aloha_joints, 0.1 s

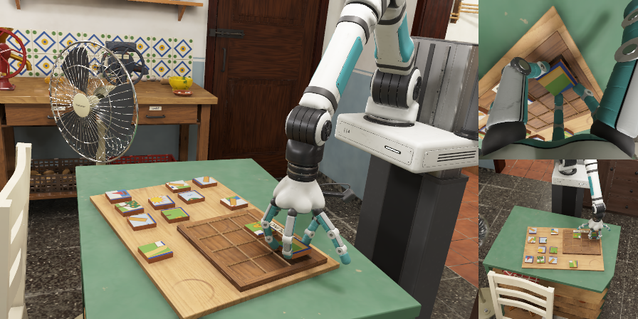R joints -28 39 100 0 41 21, 543 262 53, 0 0 -100, 99 12 0, 55, tips 0 -36 148, 112 -36 129, 21 29 147, -20 29 148, -112 -36 129. Torso joints 699. Base. Camera 1036 915 500, -45 -83 -32, -89 45 8
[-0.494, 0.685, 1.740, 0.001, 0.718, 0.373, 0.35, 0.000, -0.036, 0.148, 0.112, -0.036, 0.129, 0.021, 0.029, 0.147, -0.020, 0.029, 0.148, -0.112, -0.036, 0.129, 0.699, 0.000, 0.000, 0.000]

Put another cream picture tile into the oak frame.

[-0.494, 0.697, 1.739, 0.001, 0.708, 0.384, 0.26, 0.000, -0.023, 0.143, 0.112, -0.037, 0.129, 0.017, 0.019, 0.144, -0.015, 0.019, 0.144, -0.112, -0.037, 0.129, 0.699, 0.000, 0.000, 0.000]
